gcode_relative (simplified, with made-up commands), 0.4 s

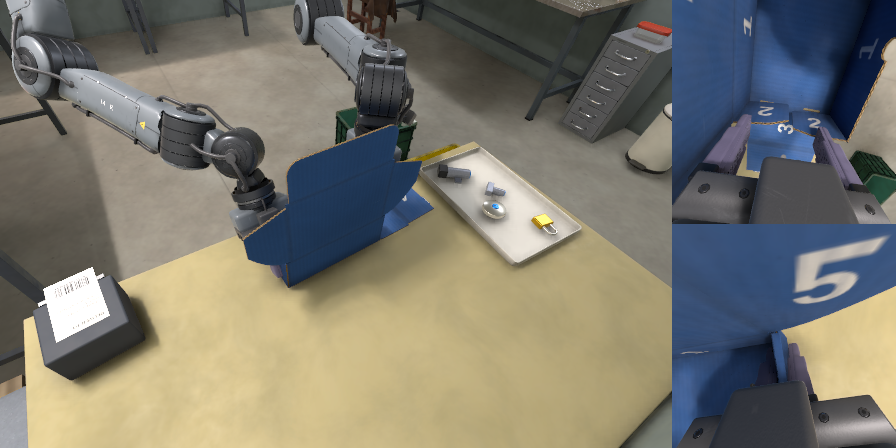R 643 -97 33, 53 3 -84, 4 -100 -1, 13. L 602 106 84, 1 -1 -100, -100 -3 -1, 77. Base. Camera 974 -210 555, -54 36 -76, 52 86 4

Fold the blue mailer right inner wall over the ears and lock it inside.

T1 G91 G1 X-0.2 Y0.2 Z-2.9 A-0.1 B-0.1 C-0.2 S10.4
T2 G91 G1 X0.0 Y0.0 Z0.0 A0.0 B0.0 C0.0 S78.0
